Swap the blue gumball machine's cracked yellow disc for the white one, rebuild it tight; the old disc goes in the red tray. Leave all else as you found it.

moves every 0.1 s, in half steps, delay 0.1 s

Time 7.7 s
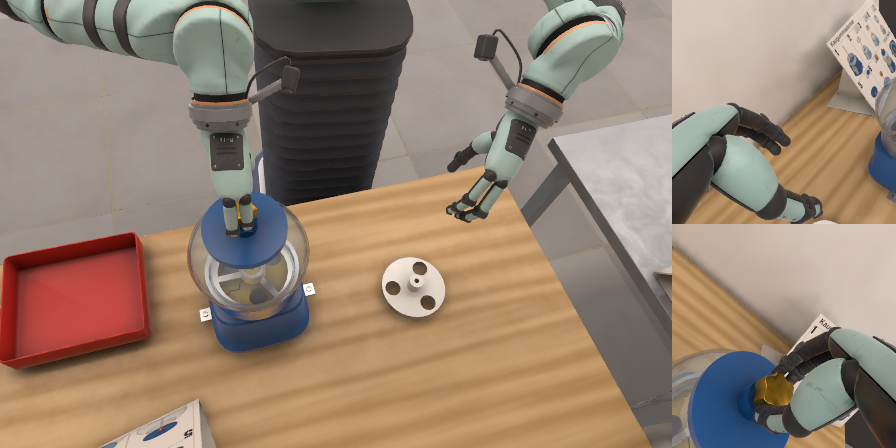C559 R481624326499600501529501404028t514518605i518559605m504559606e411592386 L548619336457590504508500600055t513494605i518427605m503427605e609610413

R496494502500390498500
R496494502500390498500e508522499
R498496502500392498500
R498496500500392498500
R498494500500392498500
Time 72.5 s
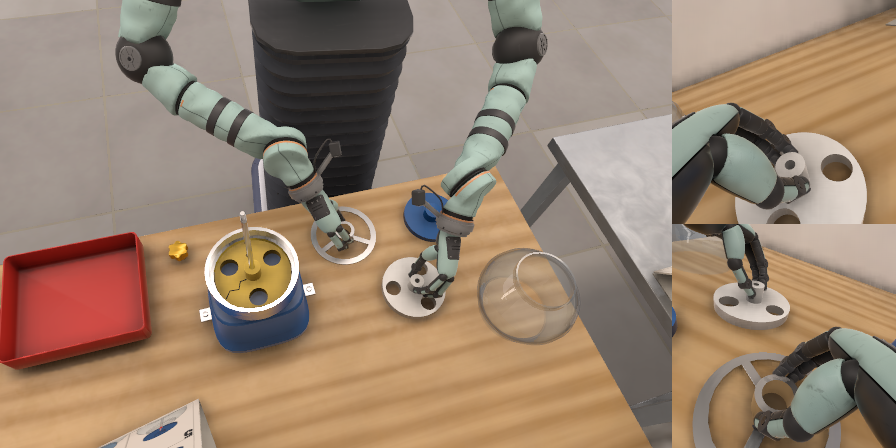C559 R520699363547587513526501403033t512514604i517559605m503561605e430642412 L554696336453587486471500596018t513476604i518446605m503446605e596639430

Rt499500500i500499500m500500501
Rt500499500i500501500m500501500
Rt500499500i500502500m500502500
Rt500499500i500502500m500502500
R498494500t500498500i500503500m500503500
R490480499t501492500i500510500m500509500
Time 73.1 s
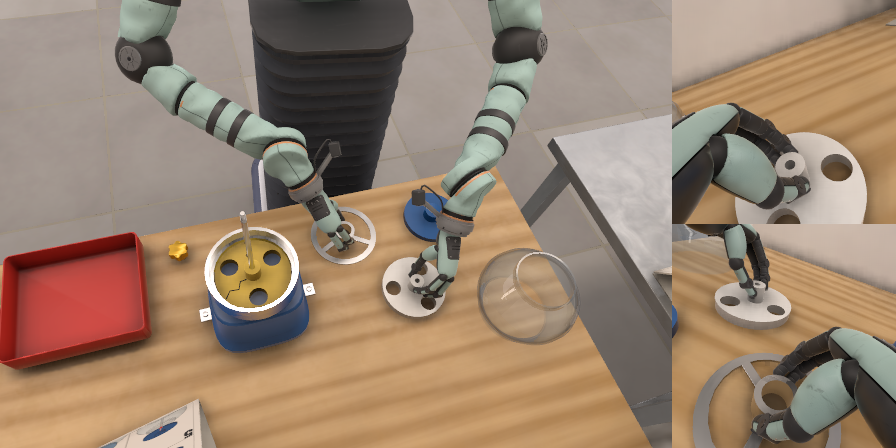C559 R520699363547587514526501404039t511511604i518562605m503564606e429642412 L554696336453587486471500596018t513476604i518446605m503446605e596639430

R480462497t501491500i500511500m500510500
R465438492t501494500
R455420489t501499500 L498496502
R447410490e438448476
R441406488500502500500e434440477
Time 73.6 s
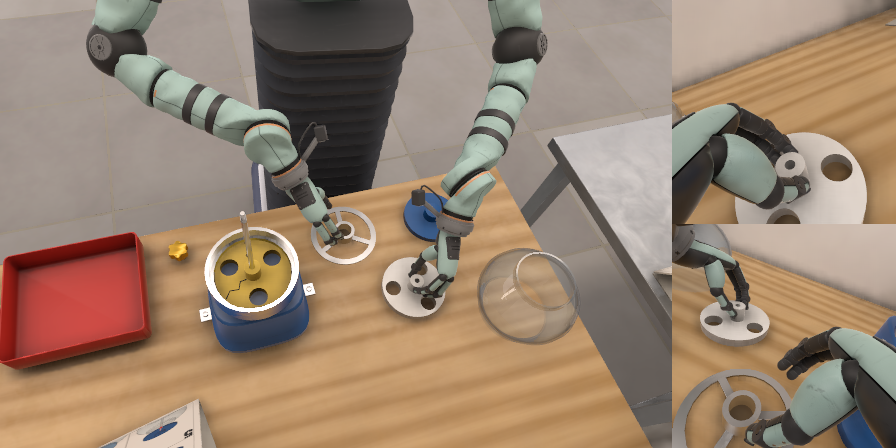C559 R510682360547587513526500403056t513505604i518573605m503573606e417633409 L553696336453587486471500596018t513476604i518446605m503446605e596639430

R439408486500504500500
R437410486500504500500t500503500i500498500m500497500
R433410487500506500500t500505500i500496500m500495500
R429414485500508500500t500505500i500496500
R427418483500508500500t500501500i500499500m500499499
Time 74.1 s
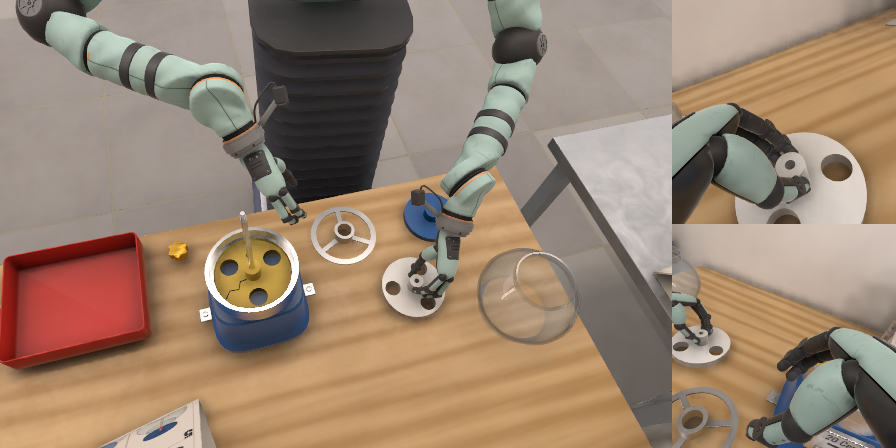C559 R492658356548587510520500402048t513509605i518570605m503570606e400616407 L553696336453587486471500596018t513476604i518446605m503446605e596639430

R422422479502508500500t500506500i500497500m500498499
R422430473502510500500t500502500i500498500
R424440467500514500500t500505500i500497500m500498500
R435460462500514500500t500499500i500499500m500499500
R449482455500514502500
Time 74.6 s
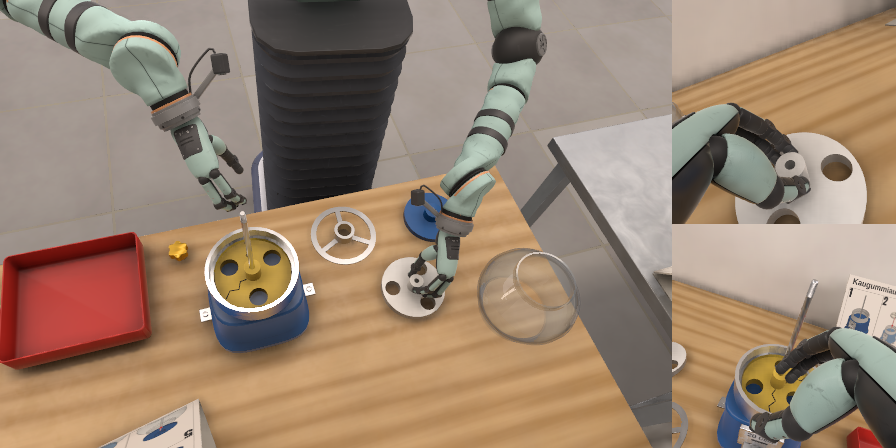C559 R472642347549587505510500400042t513513605i517567605m503567605e388597411 L553696336453587486471500596018t513476604i518446605m503446605e596639430

R470506446500516502500
R494528440498518500500
R516546439498520500500
R528552444500522500500
R527540460498520500500
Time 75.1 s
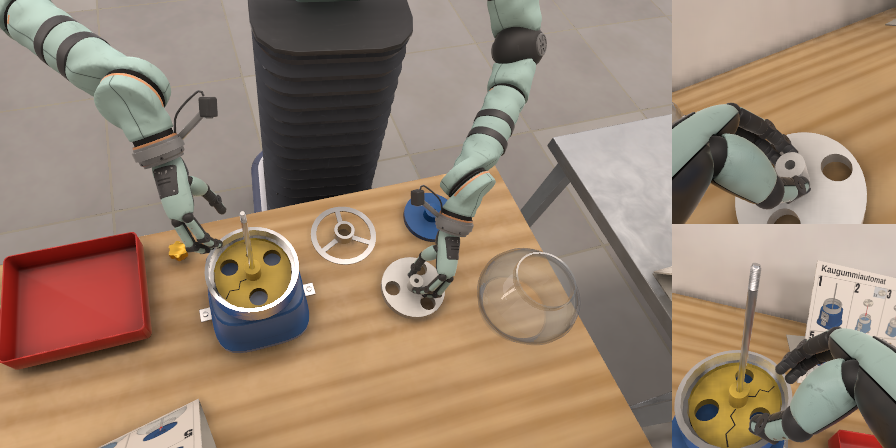C559 R470649332549587498495501400044t513511605i517567605m503567605e393603407 L553696335453587486471500596018t513476604i518446605m503446605e596639430

R521522481498516502500
R512508495
hold
R502498502
hold
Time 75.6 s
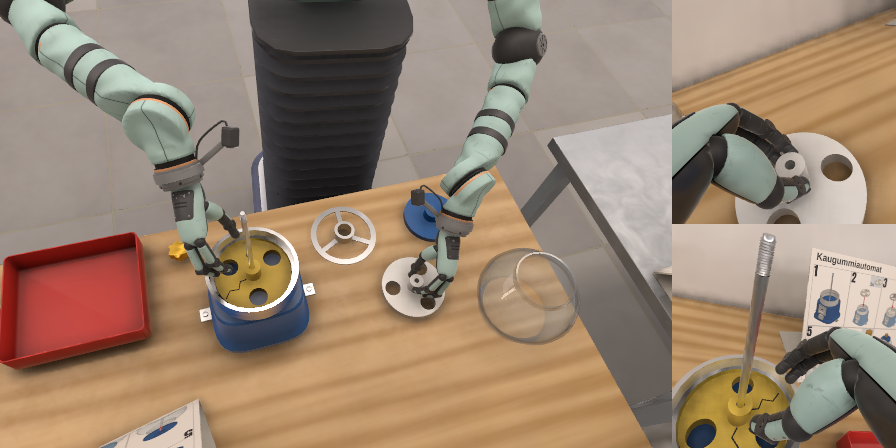C559 R473654327548587493486500401044t513511605i517567605m503567605e400611403 L553696336453587486471500596018t513476604i518446605m503446605e596639430

Lt502485495m501507497
hold
hold
hold
hold
R510512501
